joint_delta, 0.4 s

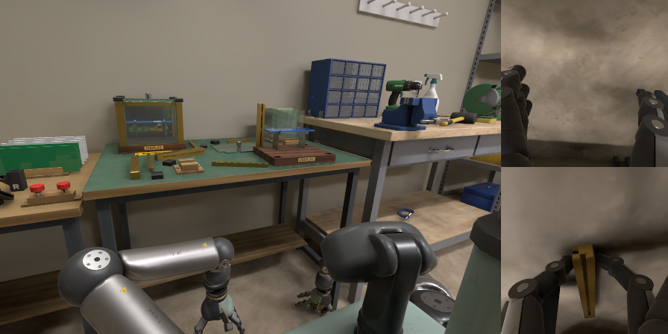R joints 83 46 -121 81 -49 -14 83, 579 -392 21, 20 -16 -97, 73 69 4, 21, tips 0 -21 145, 23 102 129, 0 18 147, -23 103 129. L joints 125 40 -114 130 -72 20 88, 409 171 321, 0 0 -100, 0 100 0, 126, tips 0 76 145, 23 -74 147, 0 -74 147, -23 -74 147. Torso joints 26. Base. Camera -145 336 1027, 87 -40 -29, -41 -91 3

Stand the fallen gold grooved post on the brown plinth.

R549533525571428497531483t500508497i500493506m500486494r500493506 Lt500500500i500500500m500500500r500501500 B500500500
